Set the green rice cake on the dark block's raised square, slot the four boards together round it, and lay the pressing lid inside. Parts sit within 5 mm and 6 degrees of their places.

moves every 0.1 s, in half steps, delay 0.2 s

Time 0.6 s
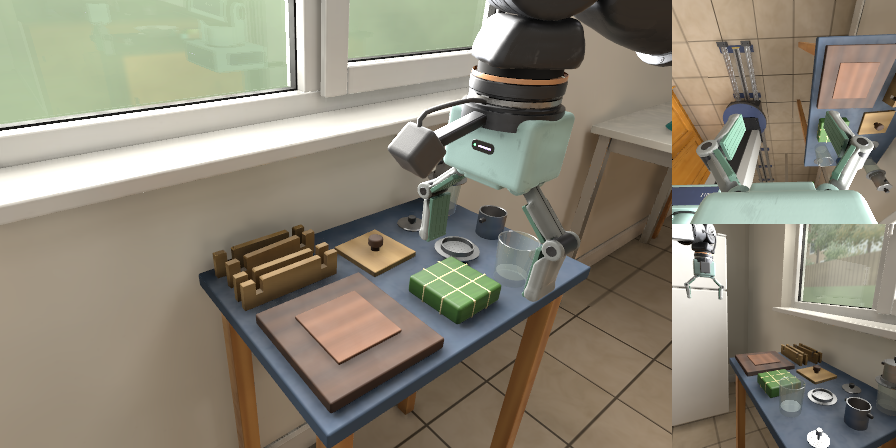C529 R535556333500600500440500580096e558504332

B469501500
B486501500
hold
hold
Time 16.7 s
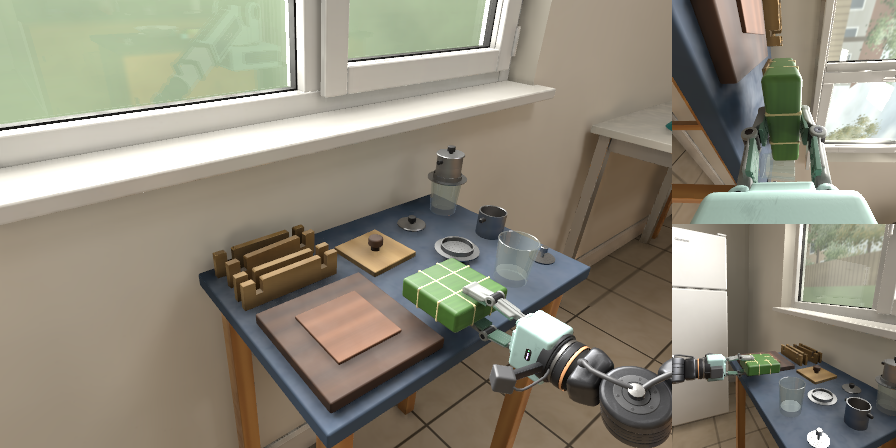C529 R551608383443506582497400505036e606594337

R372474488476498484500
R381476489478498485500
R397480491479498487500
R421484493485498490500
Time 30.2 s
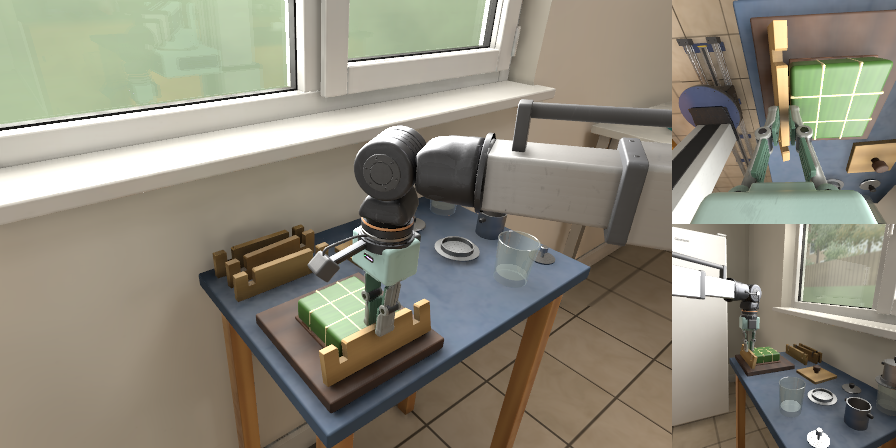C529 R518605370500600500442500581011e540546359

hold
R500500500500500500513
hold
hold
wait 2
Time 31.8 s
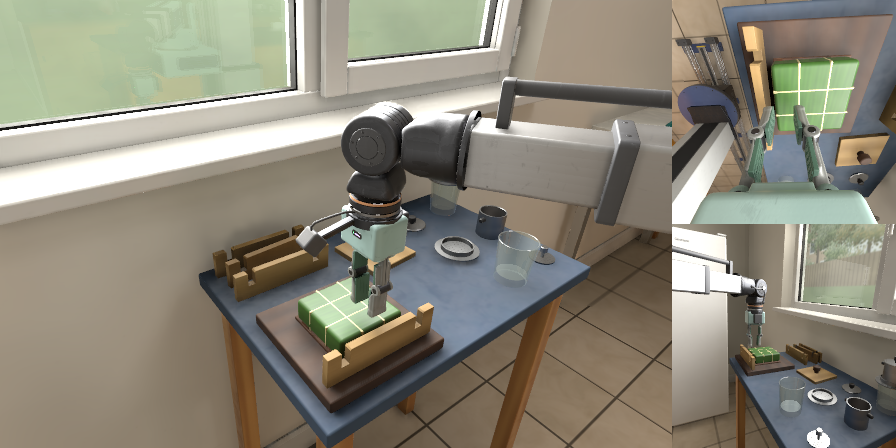C529 R513599376500600500442500581025e536542364

R410516617
R410522614
R413524614
R420526605
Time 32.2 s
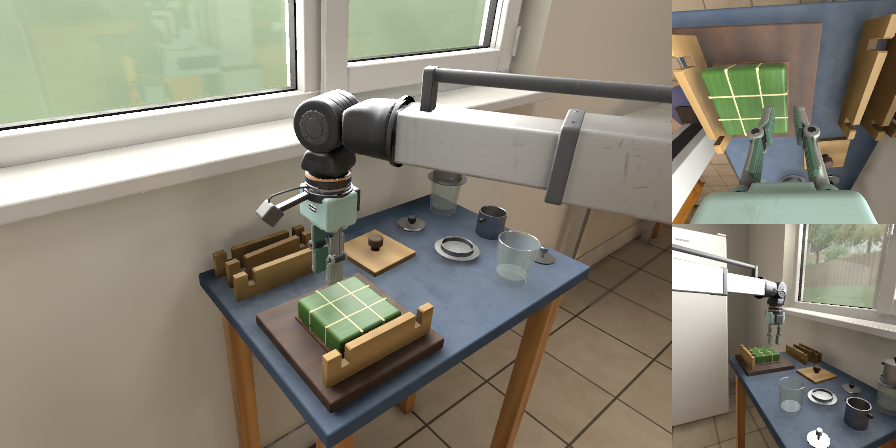C529 R498601396500600500441500581025e521542381

R430524592
R448518570501498501500
R462512550
R478506526
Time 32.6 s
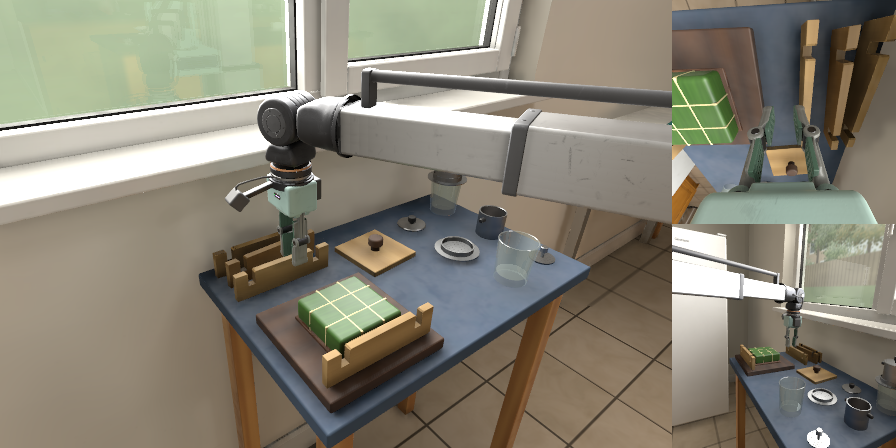C529 R484605413500600500441500581025e506546399

hold
hold
hold
R500512500
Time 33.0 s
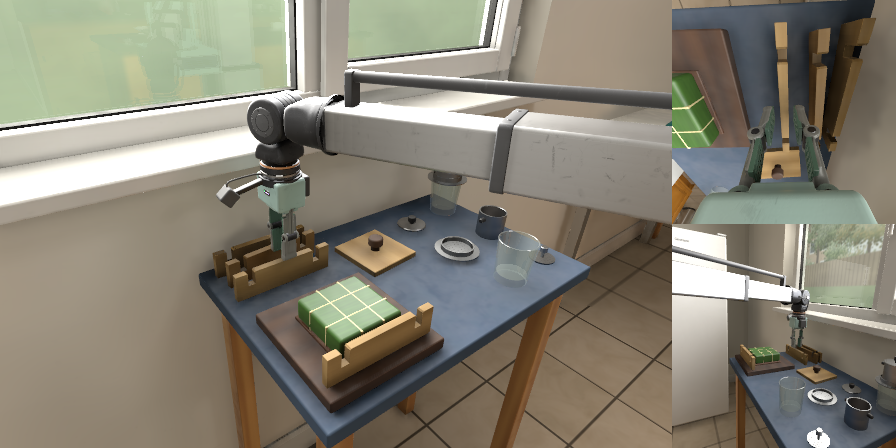C529 R480606418500600500440500580025e501548405

R500524500
R500528500
R500522500
R501512499
hold
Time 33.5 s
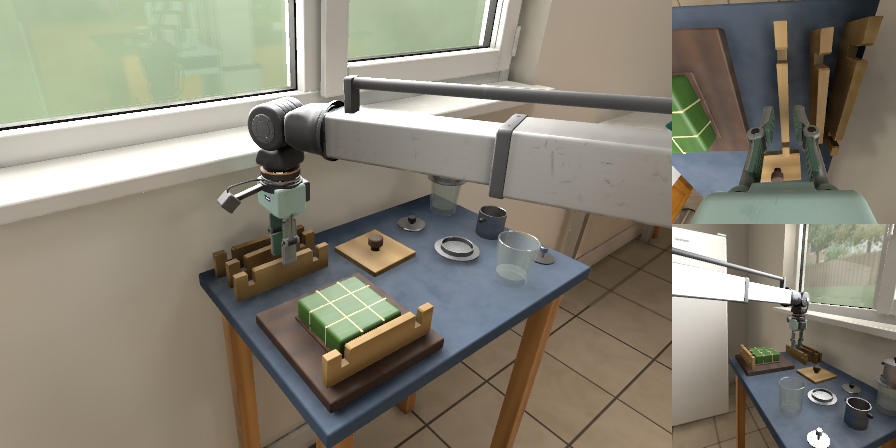C529 R480609418500600500440500580025e501551405

hold
R500500500500500500475
hold
hold
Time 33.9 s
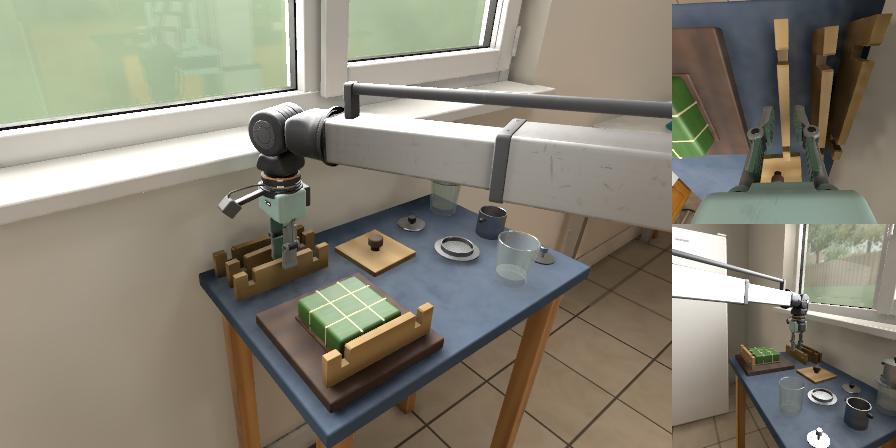C529 R480611418500600500440500580025e501552405

hold
hold
hold
hold
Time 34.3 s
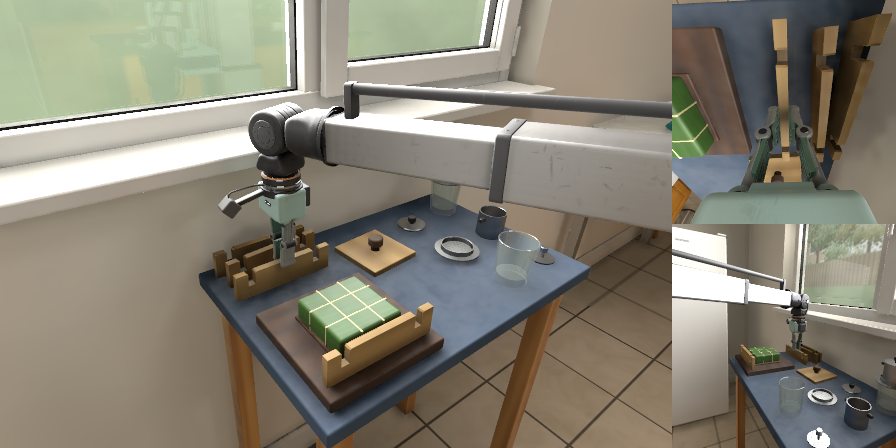C529 R480611418500600500440500580011e501552405

hold
R504484496
R510468487
R533456462500502500500
R556456435
R572462416
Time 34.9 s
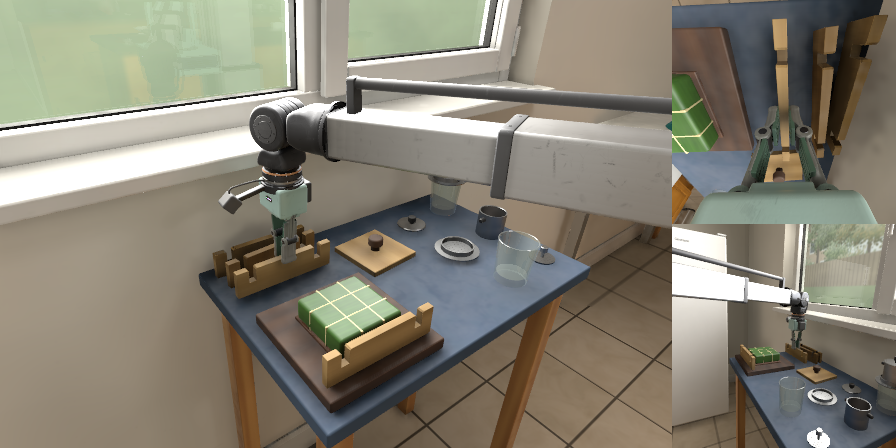C529 R481607417500600500440500580011e502550404

R575466414500502500500
R562478429
R546486447
R525494471
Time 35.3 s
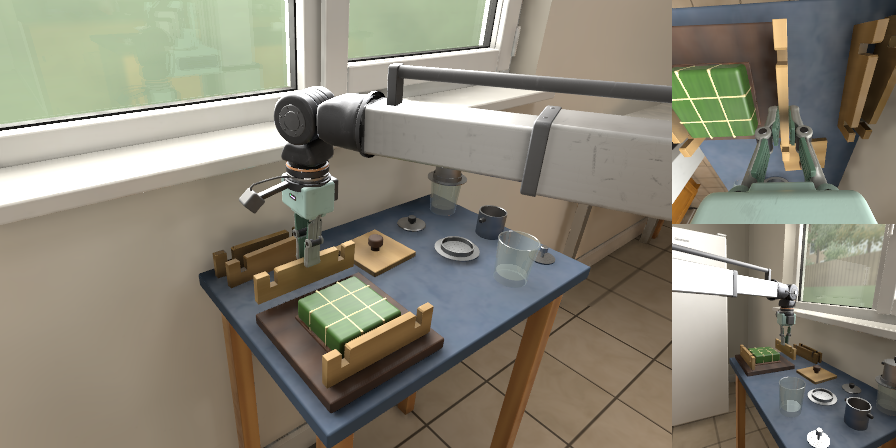C529 R493601403499600500441499581011e513544392

hold
hold
R500500500
hold
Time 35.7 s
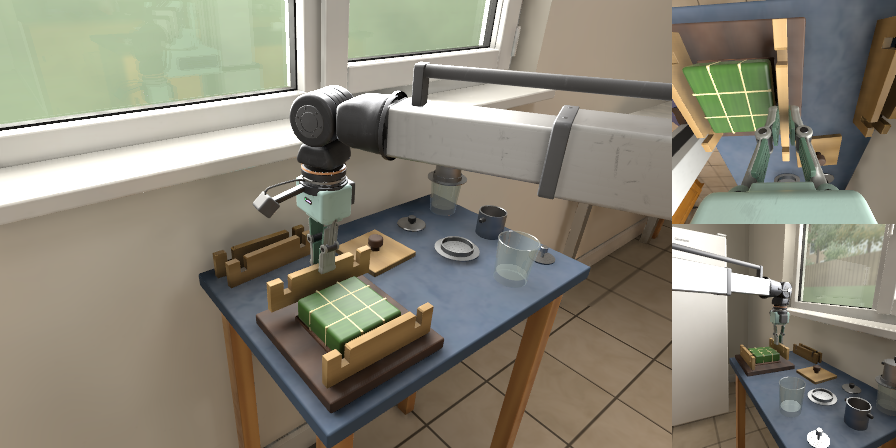C529 R498600398500600500442500581011e519542386

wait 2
R500510500499500499500
R501522499497500497500
R501528499
R501528496
R503520494
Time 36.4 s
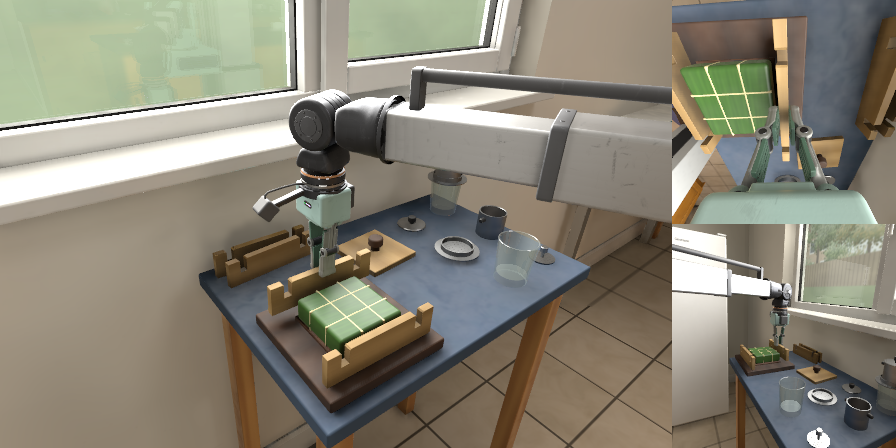C529 R498602398501600499442501581011e519543386

R504512493
hold
hold
hold
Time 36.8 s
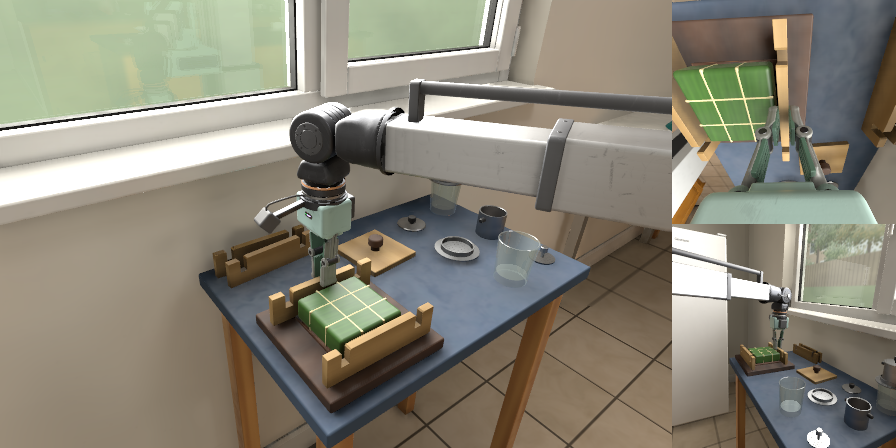C529 R498605397501600499442501581011e519547385

hold
R500500500500500500513
hold
hold
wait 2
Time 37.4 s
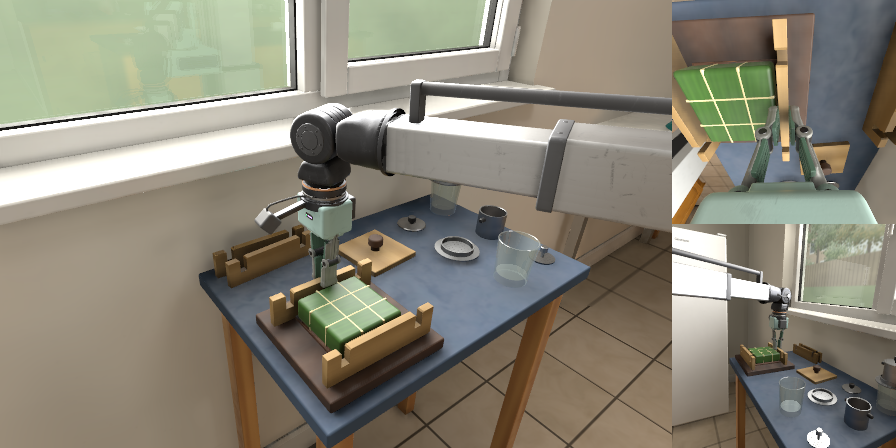C529 R498606397501600499442501581014e519547385

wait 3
R501486499
R506472492
R522466468
R542468440
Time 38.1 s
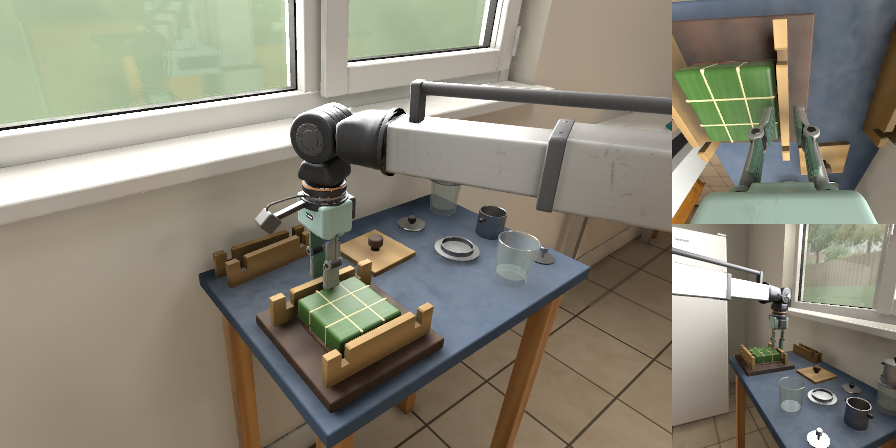C529 R498605397501600499442501581024e519547385

R563478409
R577486393501500501500
R577496393
R568504401
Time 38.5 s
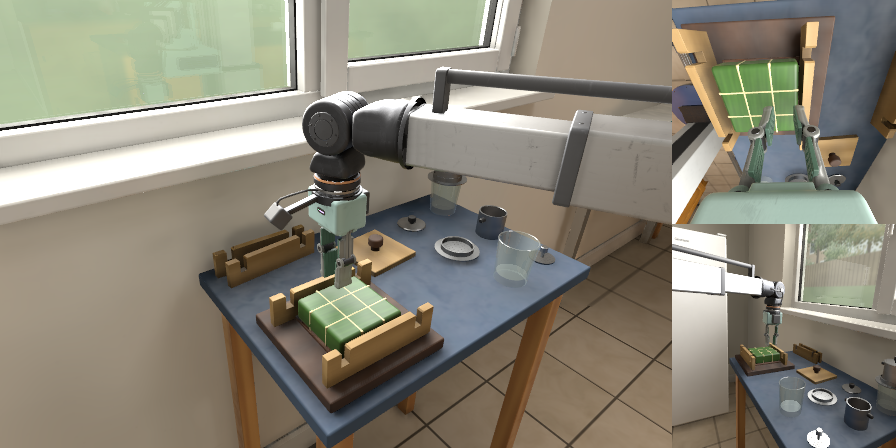C529 R504600389501600499442501581024e526542377

R551512426
R533516451500500500500
R517512475
R507508490
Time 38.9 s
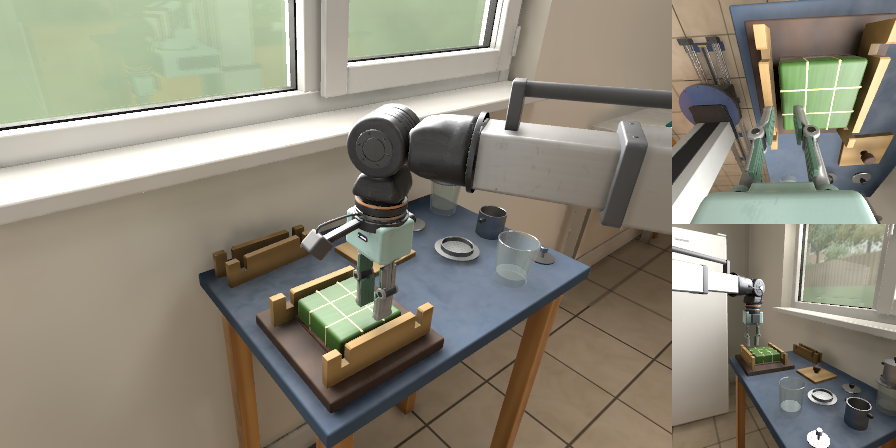C529 R517600371500600500442500581024e539542360

hold
hold
hold
R500510500
